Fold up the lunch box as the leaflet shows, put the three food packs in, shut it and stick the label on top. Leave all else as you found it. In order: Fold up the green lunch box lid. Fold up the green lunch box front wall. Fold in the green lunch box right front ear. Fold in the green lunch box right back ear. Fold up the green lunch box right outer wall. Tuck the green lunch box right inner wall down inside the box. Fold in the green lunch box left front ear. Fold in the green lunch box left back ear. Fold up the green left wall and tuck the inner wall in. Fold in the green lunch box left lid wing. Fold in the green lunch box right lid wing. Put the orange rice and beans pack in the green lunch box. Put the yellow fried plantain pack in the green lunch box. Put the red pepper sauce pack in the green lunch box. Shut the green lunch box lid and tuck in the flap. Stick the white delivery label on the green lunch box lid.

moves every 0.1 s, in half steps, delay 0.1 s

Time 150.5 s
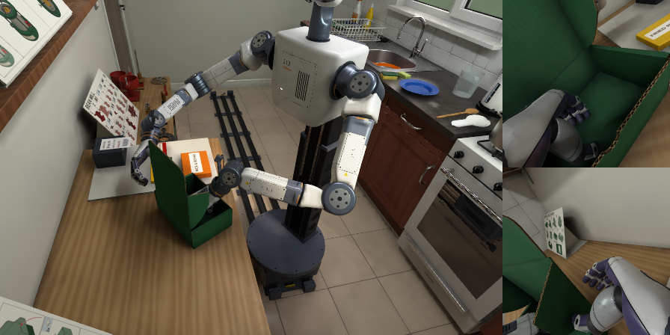C540 R428666427559547434426500433051t513513624i521579625m504579625r487580621l473582610e448640551 L464698415496599511595501530041t515482624i521425625m504426625r487424622l472423610e570655396

R526472467t502504500i500495500m500495500r500495500l500497500 Lm500486504
R523480469t502504500i500495500m500495500r500495500l500497500 Lm500485504
R513490473t502504500i500495500m500495500r500495500l500497500 Lm499485504
R506500480t502499500i500495500m500495500r500495500l500497500
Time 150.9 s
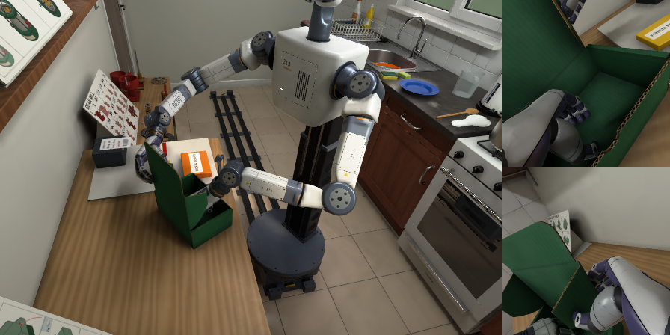C540 R433659422558547434425500434042t513516624i521573625m504573625r487574621l473579610e445636550 L464698415496599511595501530041t515482624i521425625m504426625r487424622l472423610e570655396

R503502481i500501500m500495500r500495500l500497500
R501504484i500502500m500495500r500495500l500496500
R500504486m500495500r500495500 Lm500484504
R497504486t502507500i500496500m500499500l500491500
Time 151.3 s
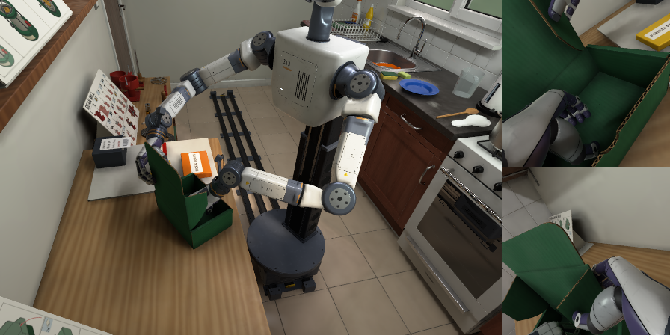C540 R435659419558547434425500434040t513515624i521572625m504567625r487567622l473574609e445637547 L464697415496599511595501530041t515482624i521425625m504425625r487424622l472423610e570655396

R497504486t502509499i500494499
R497504486t502509499i500494499m500500499r500498500
R496504488t501507499i500495499m500498499r500499500l500496500
R497504491t501506500
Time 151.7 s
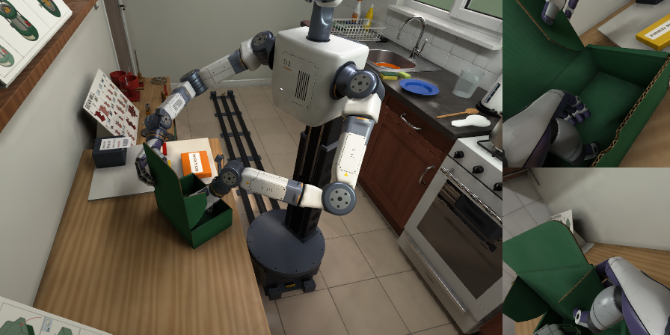C540 R435659417558547434425500434030t514521623i521567625m504566625r487565622l473566610e445637544 L464697415496599511595501530042t515482624i521425625m504425625r487424622l472423610e570655396

R497504491t501507500i500497500m500498500r500499500 Lm499484504
R497502491t501508499i500496500m500497500l500498500
Rt501509499i500494499m500496500r500498500l500498500
Rt501509498i500493498m500496499l500497500
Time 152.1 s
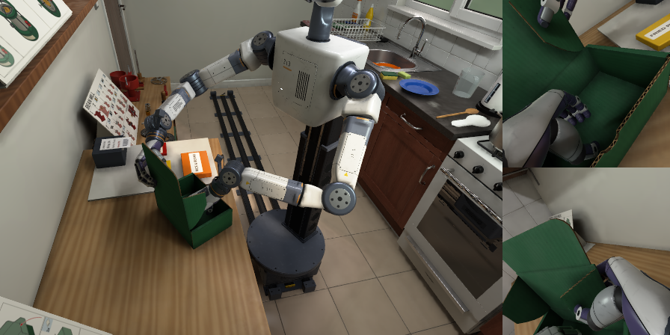C540 R435659416558547434425500434024t515526624i521564625m504564625r487564622l472564610e445637544 L464697415496599511595501530042t515482624i521425625m504425625r487424622l472423610e570655396

Rt501510498i500493498m500495499r500498499l500497500
Rt501509498i500493499m500495499r500498499l500497500 Lm500483504
Rt501509498i500493499
Rt501509497i500493498m500495499l500497500
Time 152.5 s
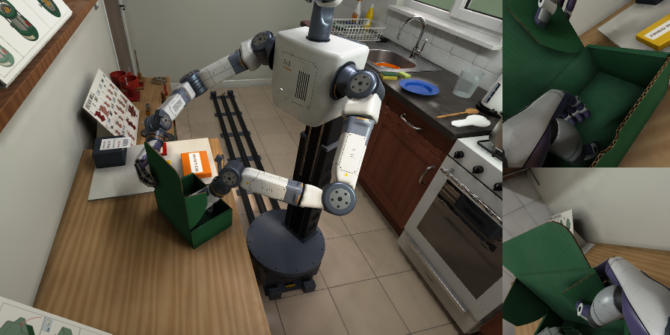C540 R435659415558547434425500434012t515533622i521559624m504559624r487561621l472560610e445637543 L464697415496599511595501530042t515482624i521425625m504425625r487424622l472423610e570655396

Rt500510497i499493498m500495499l500497500
Rt500510497i499492498m500495499l500497500
Rt500508498i500494498 L501516498
Rt501503499i500498499m500499499l500501500 L501480498503502495500
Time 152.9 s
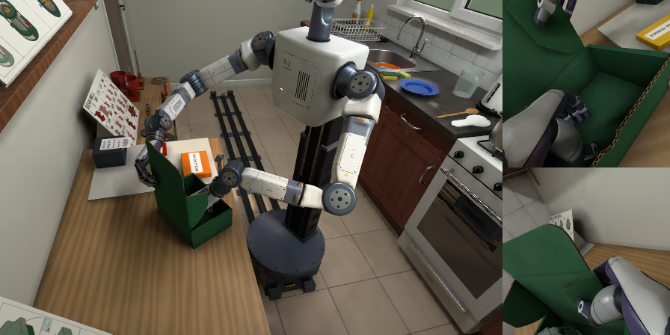C540 R435659415558547434425500434006t515536622i520556624m504557624r487561621l472557610e445637543 L464697415496599511595501530042t515482624i521425625m504425625r487424622l472423610e570655396

Rt501499500i501502500m500502500r500501500l500502500 L500436500m499483503
R496504502t500497500i500504500m500504500r500503500l500505500 L501400506502504497500m500498500
R499502509t500495500i500506500m500506500r500506500l500506500 L512390515501504498500m500512498
R497500515t499482501i500517501m500517501r500516501l500520500 L536404529500504500500m500515497
